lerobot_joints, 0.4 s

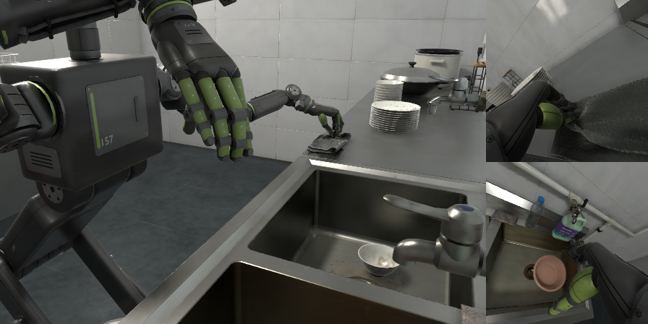R joints 124 46 -89 109 -97 104 -97, 459 -207 1109, 0 0 -100, 91 -42 0, 96, tips 15 -12 123, 21 106 124, 4 106 125, -13 107 122, -28 104 102. L joints 7 57 49 50 69 -57 -46, 374 799 829, 36 11 -92, -85 -36 -38, 0, tips 18 -41 125, 22 -55 127, 5 -52 125, -13 -49 122, -28 -50 109. Torso joints 329. Camera 702 -600 1248, -43 83 -35, 89 45 -1
{"right_j1.pos": 123.8, "right_j2.pos": 45.7, "right_j3.pos": -89.1, "right_j4.pos": 109.1, "right_j5.pos": -97.0, "right_j6.pos": 103.5, "right_j7.pos": -96.8, "right_grip.pos": 100, "right_thumb_x.pos": 14.9, "right_thumb_y.pos": -12.0, "right_thumb_z.pos": 123.1, "right_index_x.pos": 21.1, "right_index_y.pos": 105.6, "right_index_z.pos": 124.2, "right_middle_x.pos": 4.0, "right_middle_y.pos": 106.3, "right_middle_z.pos": 125.3, "right_ring_x.pos": -12.5, "right_ring_y.pos": 106.7, "right_ring_z.pos": 121.6, "right_little_x.pos": -28.1, "right_little_y.pos": 104.4, "right_little_z.pos": 102.2, "left_j1.pos": 6.9, "left_j2.pos": 57.3, "left_j3.pos": 48.8, "left_j4.pos": 50.1, "left_j5.pos": 68.8, "left_j6.pos": -56.6, "left_j7.pos": -46.0, "left_grip.pos": 0, "left_thumb_x.pos": 17.5, "left_thumb_y.pos": -40.6, "left_thumb_z.pos": 125.4, "left_index_x.pos": 22.3, "left_index_y.pos": -55.3, "left_index_z.pos": 127.1, "left_middle_x.pos": 4.8, "left_middle_y.pos": -52.1, "left_middle_z.pos": 125.0, "left_ring_x.pos": -12.8, "left_ring_y.pos": -49.2, "left_ring_z.pos": 121.7, "left_little_x.pos": -28.3, "left_little_y.pos": -50.3, "left_little_z.pos": 109.4, "t1.pos": 328.5}

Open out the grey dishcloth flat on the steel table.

{"right_j1.pos": 123.8, "right_j2.pos": 45.7, "right_j3.pos": -89.1, "right_j4.pos": 109.1, "right_j5.pos": -97.0, "right_j6.pos": 103.5, "right_j7.pos": -96.8, "right_grip.pos": 100, "right_thumb_x.pos": 14.9, "right_thumb_y.pos": -12.0, "right_thumb_z.pos": 123.1, "right_index_x.pos": 21.1, "right_index_y.pos": 105.6, "right_index_z.pos": 124.2, "right_middle_x.pos": 3.9, "right_middle_y.pos": 106.3, "right_middle_z.pos": 125.3, "right_ring_x.pos": -12.6, "right_ring_y.pos": 106.7, "right_ring_z.pos": 121.6, "right_little_x.pos": -28.2, "right_little_y.pos": 104.3, "right_little_z.pos": 102.2, "left_j1.pos": 6.9, "left_j2.pos": 57.3, "left_j3.pos": 48.7, "left_j4.pos": 50.1, "left_j5.pos": 68.8, "left_j6.pos": -56.6, "left_j7.pos": -46.0, "left_grip.pos": 40, "left_thumb_x.pos": 14.6, "left_thumb_y.pos": -21.0, "left_thumb_z.pos": 124.1, "left_index_x.pos": 21.1, "left_index_y.pos": -72.9, "left_index_z.pos": 125.3, "left_middle_x.pos": 4.0, "left_middle_y.pos": -72.6, "left_middle_z.pos": 125.1, "left_ring_x.pos": -12.4, "left_ring_y.pos": -70.1, "left_ring_z.pos": 121.7, "left_little_x.pos": -28.3, "left_little_y.pos": -71.0, "left_little_z.pos": 109.4, "t1.pos": 328.5}
